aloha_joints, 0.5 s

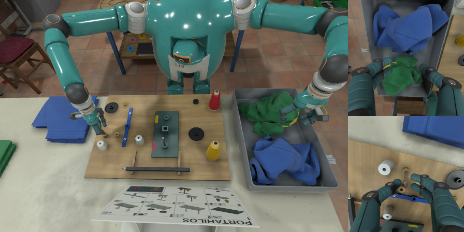R joints 92 87 -93 100 -81 69 15, 457 -397 904, 1 -1 -100, -96 -28 -1, 19, tips 0 -18 146, 12 18 147, -12 18 147. L joints 90 80 -64 89 -81 97 -59, 499 369 1037, 0 0 -100, 0 -100 0, 58, tips 0 38 145, 12 -37 147, -12 -37 147. Torso joints 467. Base. Camera 877 -9 1622, -56 -7 -83, -4 100 -6
[1.564, 1.389, -1.116, 1.548, -1.415, 1.693, -1.034, 0.46, 0.000, 0.038, 0.145, 0.012, -0.037, 0.147, -0.012, -0.037, 0.147, 1.614, 1.515, -1.630, 1.751, -1.420, 1.211, 0.260, 0.15, 0.000, -0.018, 0.146, 0.012, 0.018, 0.147, -0.012, 0.018, 0.147, 0.467, 0.000, 0.000, 0.000]

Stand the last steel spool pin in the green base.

[1.564, 1.389, -1.116, 1.549, -1.415, 1.693, -1.034, 0.46, 0.000, 0.038, 0.145, 0.012, -0.037, 0.147, -0.012, -0.037, 0.147, 1.613, 1.516, -1.629, 1.749, -1.419, 1.211, 0.258, 0.01, 0.000, -0.009, 0.146, 0.012, 0.009, 0.147, -0.012, 0.008, 0.147, 0.467, 0.000, 0.000, 0.000]
